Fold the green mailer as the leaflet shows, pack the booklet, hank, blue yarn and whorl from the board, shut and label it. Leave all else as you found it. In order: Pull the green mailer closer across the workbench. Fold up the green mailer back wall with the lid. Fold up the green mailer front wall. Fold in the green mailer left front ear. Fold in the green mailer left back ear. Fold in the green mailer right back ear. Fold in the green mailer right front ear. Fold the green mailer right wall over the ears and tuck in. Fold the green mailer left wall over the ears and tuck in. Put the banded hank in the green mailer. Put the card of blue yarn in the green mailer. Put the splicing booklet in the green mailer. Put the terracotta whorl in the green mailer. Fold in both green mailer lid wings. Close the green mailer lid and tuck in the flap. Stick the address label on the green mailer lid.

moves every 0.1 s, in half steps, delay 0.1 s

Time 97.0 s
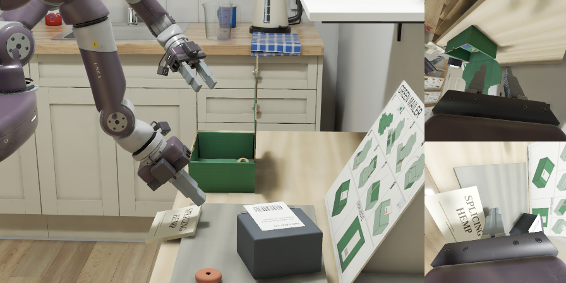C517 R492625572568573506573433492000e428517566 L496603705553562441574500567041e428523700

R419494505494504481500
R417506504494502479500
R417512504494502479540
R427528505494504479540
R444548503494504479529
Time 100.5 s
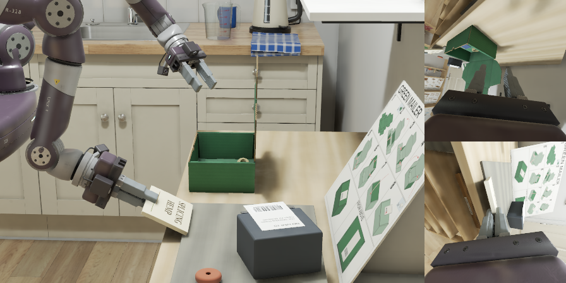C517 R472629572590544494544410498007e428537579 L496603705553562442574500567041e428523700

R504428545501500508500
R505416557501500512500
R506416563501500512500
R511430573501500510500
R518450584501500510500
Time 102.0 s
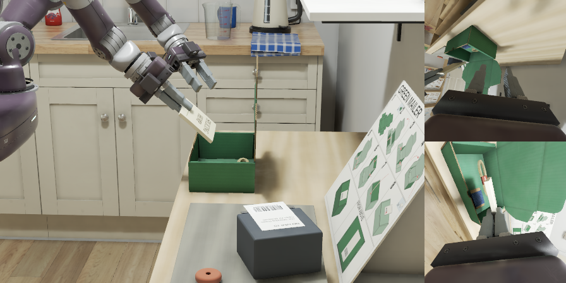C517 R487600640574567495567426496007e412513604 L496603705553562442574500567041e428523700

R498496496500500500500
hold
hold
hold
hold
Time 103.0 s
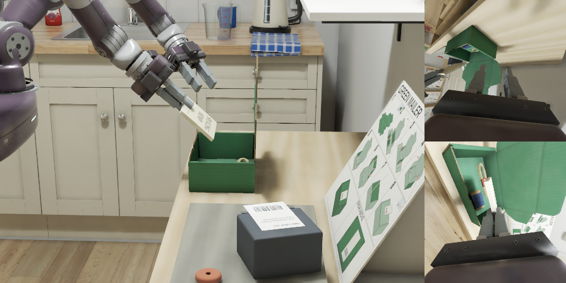C517 R487600641574567496567426496007e412513605 L496603705553562442574500567041e428523700

B504499500
B516497500
B529494501
B533493501
B526495500
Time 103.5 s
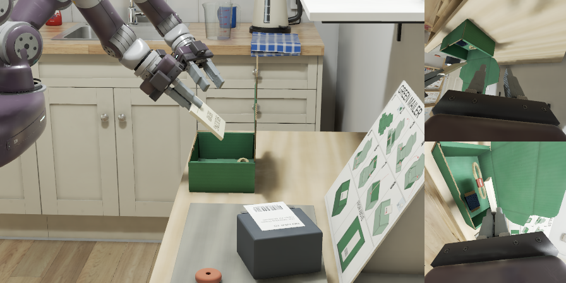C517 R497600638574567496567426496007e423514602 L506603702553562442574500567041e438523697

hold
hold
hold
hold
hold
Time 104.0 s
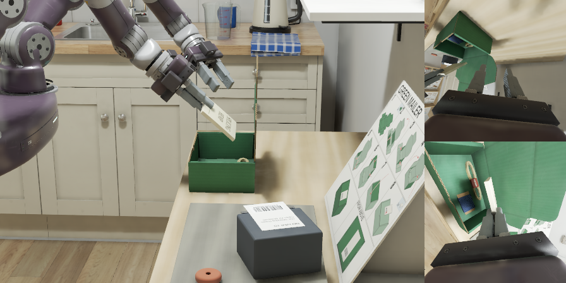C517 R498599638575566496566425496007e425513601 L507602702553561442574500567041e440523697

hold
hold
hold
hold
hold
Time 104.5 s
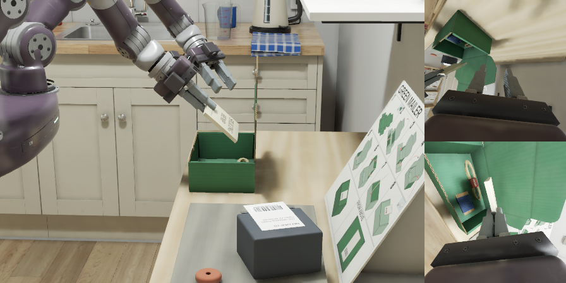C517 R499600637574567496567426496007e425513601 L509603702553561442574500567041e441523697

R513530511500500504500
R526558524501500508500
R529568531501500508500
R525564530501498506500
R512550517502498504500
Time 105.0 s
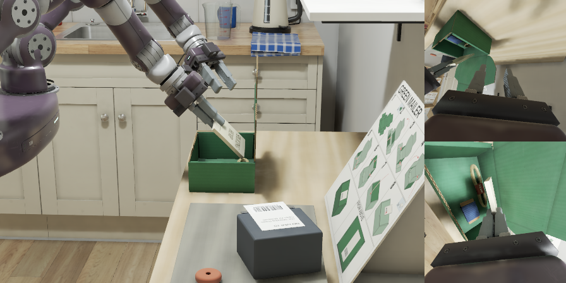C517 R506614644570571495571430496007e432526608 L509603702553562442574500567041e441523697

R502532504
R498526498
R498524498
R498514500
R496504500500500500517
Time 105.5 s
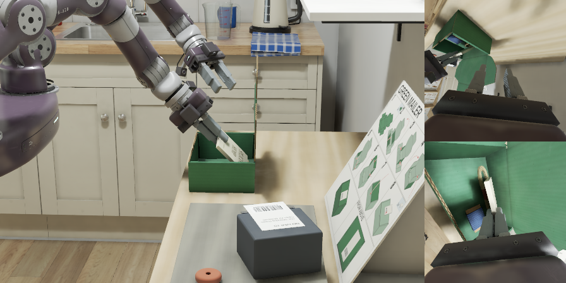C517 R506621645569572496572431496007e434531609 L509603702553562442574500567041e440523697

R496498498
hold
hold
R498500498
R498504496501500510500
R496508496502500522500
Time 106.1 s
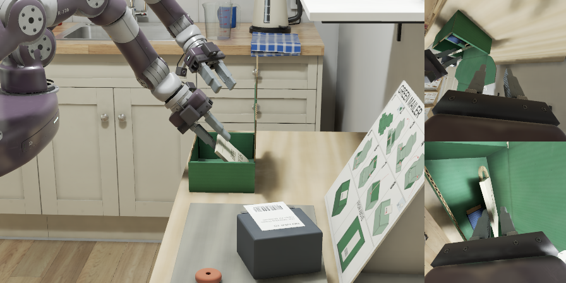C517 R506622645569572496572431496024e434532609 L509603702553562442574500567041e441523697

R488520499503500528500
R478532500503500530500
R474538500503500532500
R474538500503500532500
R478536500503500530500
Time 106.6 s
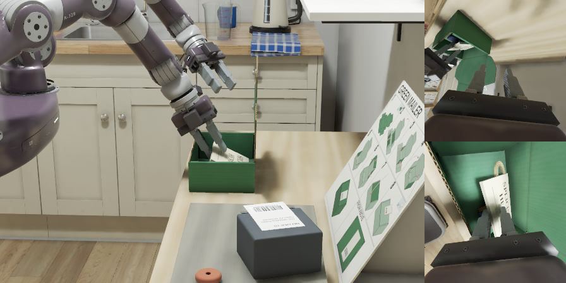C517 R503629645548587497587451495024e439533608 L509603702553562442574500567041e441523697

R480532498501500528500
R482518498502500522500
R480502500503498514500
R486470501499492506500
R492442497496486500500
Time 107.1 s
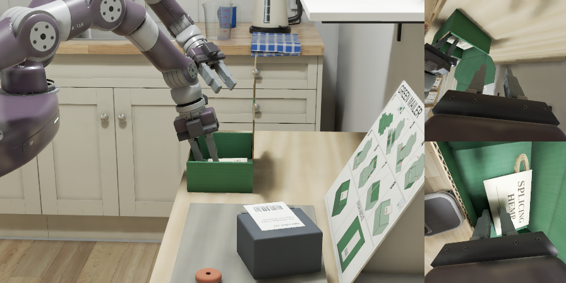C517 R497635645527596499596473496024e442536607 L509603702553562442574500567041e440523697

R493430493494482495500
R489430489493478493500
R487430489491476493500
R489436489491478493500
R493460491494486495500
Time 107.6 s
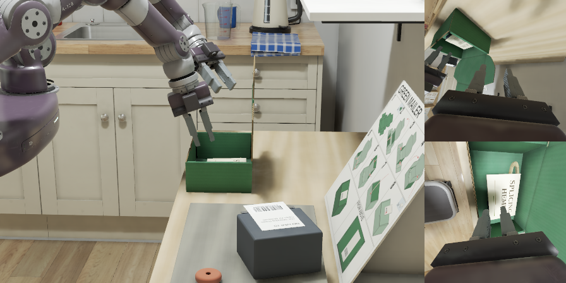C517 R495618644532595499594468514024e437524604 L509603702553562442574500567041e440523697

hold
hold
hold
R506486480492506479540
R513474463484512456540
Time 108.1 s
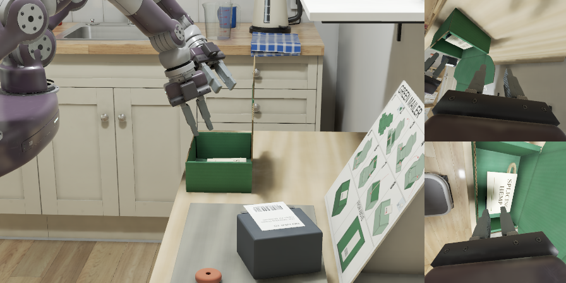C517 R495613643534594498592467521024e435520603 L509603702553562442574500567041e441523697

R513468463488508451527
R513468467496502453500
R511472471502494458500
R510474475505488462500
R506478478511482469500
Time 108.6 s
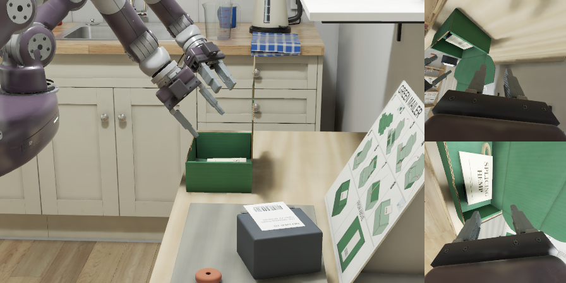C517 R499606633570571493571432521066e428514601 L509603702553561442574500567041e441523697

R500482480514478477500
R496488482517474488500
R493494483518472498500
R492498483518472506500
R488500483515472513500
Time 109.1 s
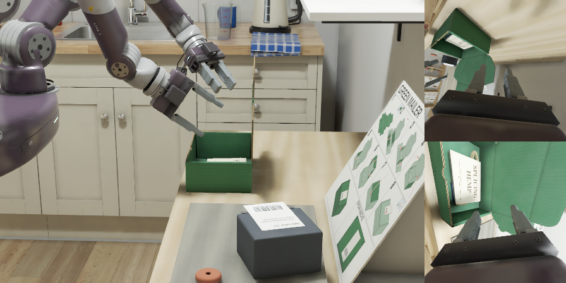C517 R499603628578560516557421523066e427511592 L509603702553561441574500567041e441523697

R484504482512472521500
R482504478510474525500
R490504459498486522500
R499502442486498517500
R504500438485502515500
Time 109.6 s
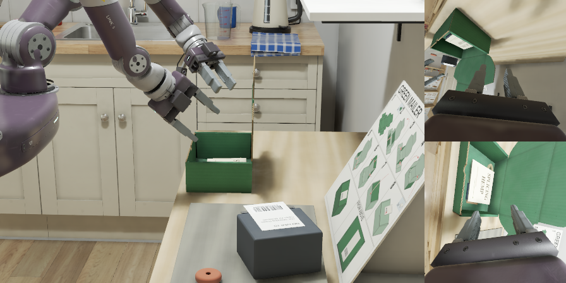C517 R496605620560572535565431531066e427507577 L509603702553562442574500567041e441523697

R504500438483502514500
R504500436483504512500
R504500436485504515500
R506500436485502515500
R506502434485502515500
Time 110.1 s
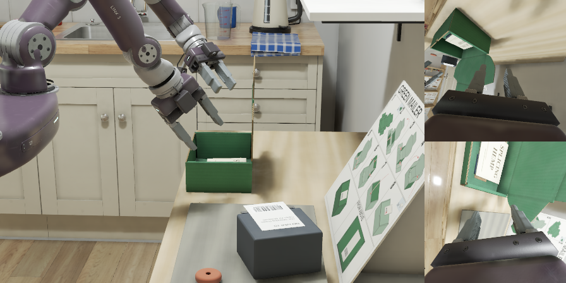C517 R496605605551583523574444538066e427504573 L509603702553561442574500567041e441523697

R506502432487502515500
R506500432487502515500
R506500434488502517500
R504502434488502517500
R504500436488502517500
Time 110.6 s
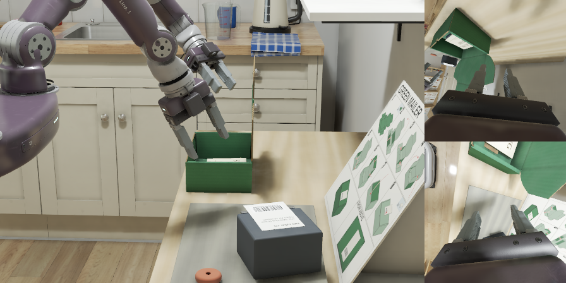C517 R498606586536593511582463543066e431503566 L509603702553562442574500567041e441523697

R504500436490500517500
R504502436492500517500
R504502436492502517500
R501500426495500514500
R496500413497500510500
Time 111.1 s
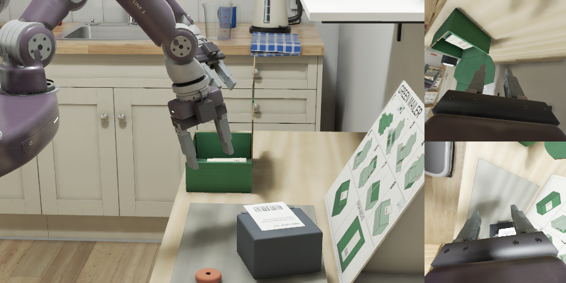C517 R499607570522598504587479545066e436505561 L509603702553562442574500567041e441523697

R496500407497500508500
R497502405497500508500
R494502407497500510500
R496500407497500510500
R496502407497500508500
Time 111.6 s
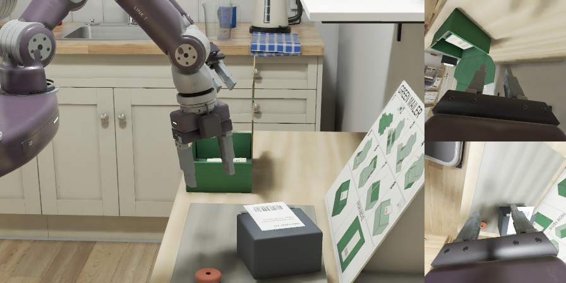C517 R498608543511599502589489545066e439507547 L509603702553562442574500567041e440523697

R494504407499500508500
R494510409499500508500
R496524413497500508500
R497544423497500508500
R498554438497500508500
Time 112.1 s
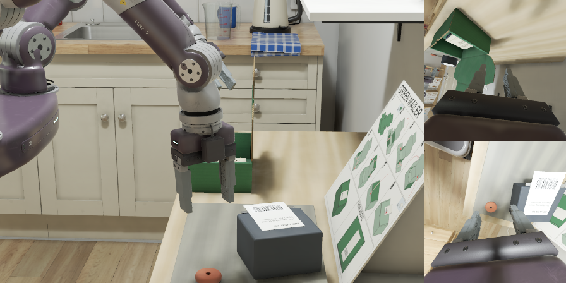C517 R498612519503600501589497545066e444515535 L509603702553562442574500567041e440523697

R499536466
R499512490
Re514490497
Re514490497
hold
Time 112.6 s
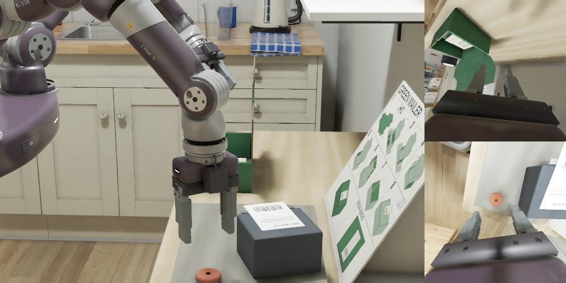C517 R497618513500600500589500545066e446519532 L509603702553562442574500567041e440523697

hold
R500500500
R500500500
R500498500
Re514490495
Re514490497
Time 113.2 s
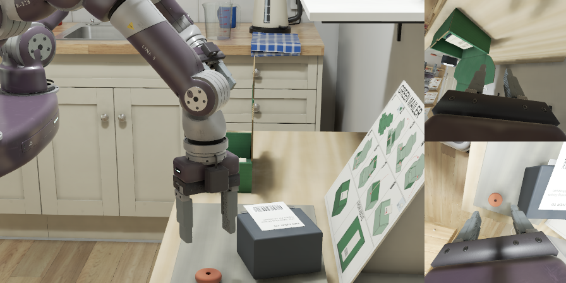C517 R498618513501600500589499545066e447519532 L509603702553562442574500567041e440523697

Re514490495
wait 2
R498526500
R500554502
R500564502
R500560502500500500500
R500556502
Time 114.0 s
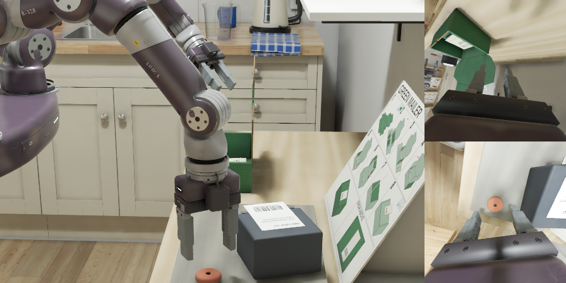C517 R498628513500600500589500545066e450525531 L509603702553562442574500567041e440523697

R498550502
R498532500
R498514500
hold
hold
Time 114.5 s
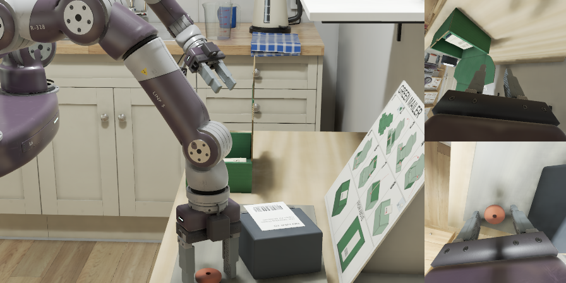C517 R498639514500600500589500545066e453532530 L509603702553562442574500567041e440523697

R498500500500500500460
R498500498500500500460
R498500498500500498460
R498500500500500498490
R498496500500500500490
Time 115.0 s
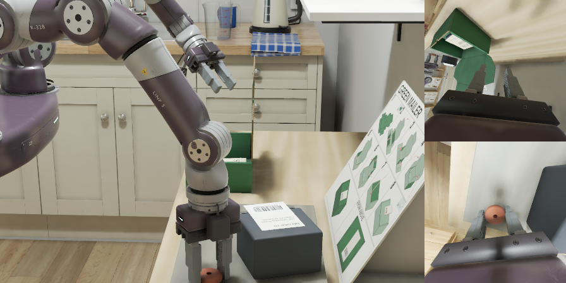C517 R498639514500600500589500545042e453532530 L509603702553562442574500567041e440523697

R498468500500500500490
R498440498
R498452500
R498482500
hold
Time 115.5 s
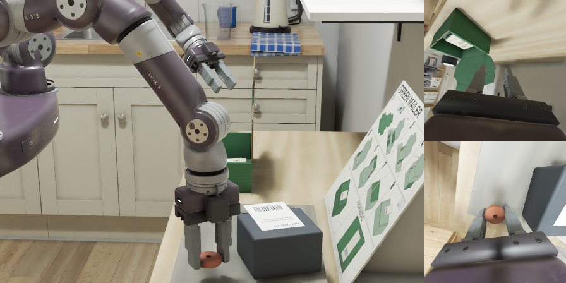C517 R498630514501600500589500545042e451526531 L509603702553561442574500567041e440523697

hold
hold
hold
hold
hold
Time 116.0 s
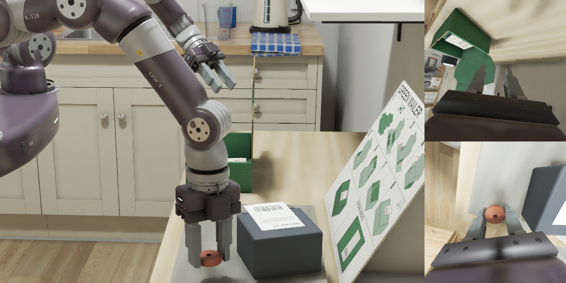C517 R498631514500600500589500545042e451526531 L509603702553562442574500567041e440523697

hold
R496498498
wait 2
R498498500
hold
R494474499
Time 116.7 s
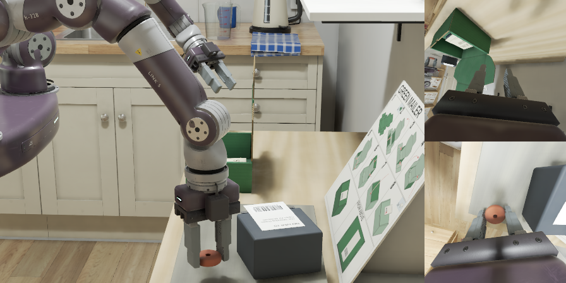C517 R498631514500600500589500545042e451526531 L509603702553562442574500567041e440523697

R488432501
R486418523
R491434557502500500500
R498458582500500498500
R503478597500500498500
